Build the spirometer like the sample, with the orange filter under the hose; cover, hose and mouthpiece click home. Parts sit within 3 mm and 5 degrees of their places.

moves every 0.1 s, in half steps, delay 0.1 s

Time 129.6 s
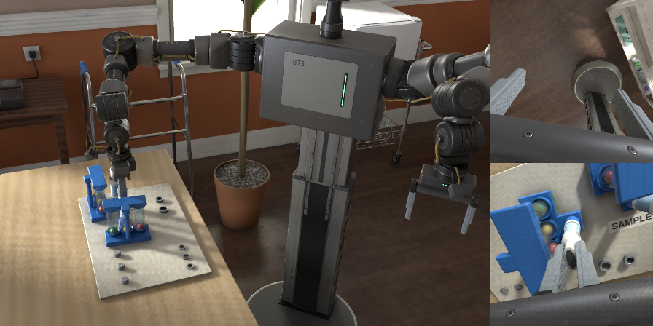C532 R414739593500600501470499595013e409645648 L613682492500600500408500539110e659592529

hold
hold
hold
hold
R502476500
R502452502500500500537
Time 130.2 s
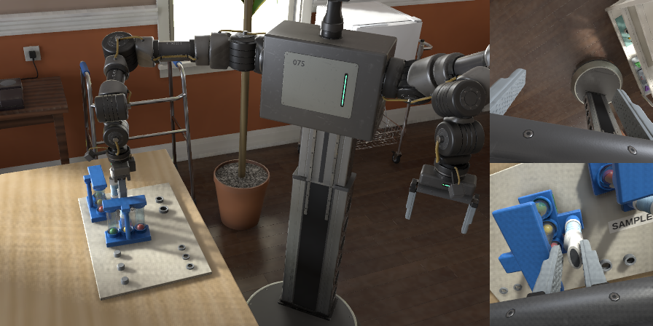C532 R414740593501600501470500595023e409645647 L613682492500600500408500539110e659593529

R504438510
R510434523e501470530
R519430548e500460553
R527430567e504460566
R527442569500500500500e505478570
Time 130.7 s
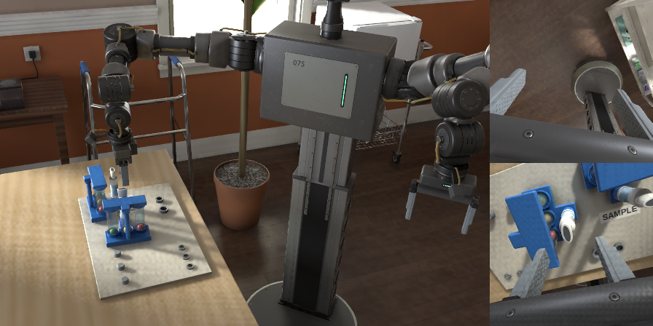C532 R416725598500600500470500595060e409638655 L613683492500600500408500539110e659593529

R523458559e507488558
R520470550e507486547
R516486538e506490538
R512498526
R506504515
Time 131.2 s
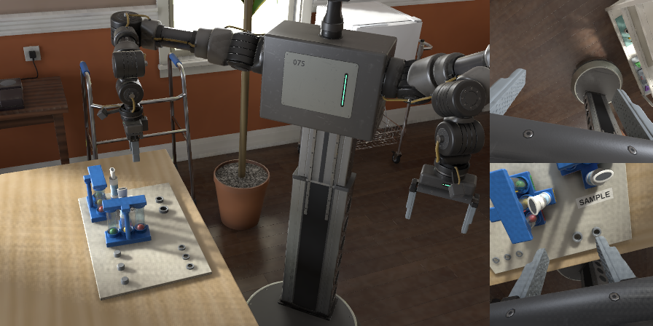C532 R422715612500600500470500595060e411634669 L613682492500600500408500539110e659593529

R501502506
hold
hold
hold
hold
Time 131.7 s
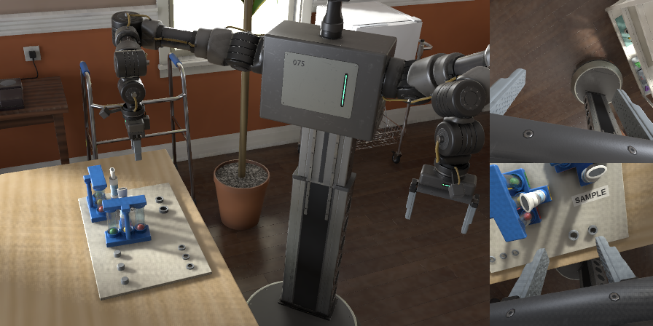C532 R423715614501600500470500595060e411635671 L613682492500600500408500539110e659593529

hold
hold
hold
hold
hold
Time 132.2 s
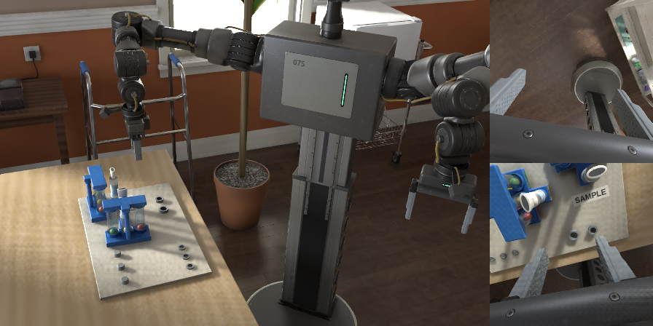C532 R423715614501600500470500595060e411635671 L613682492500600500408500539110e659593529

done
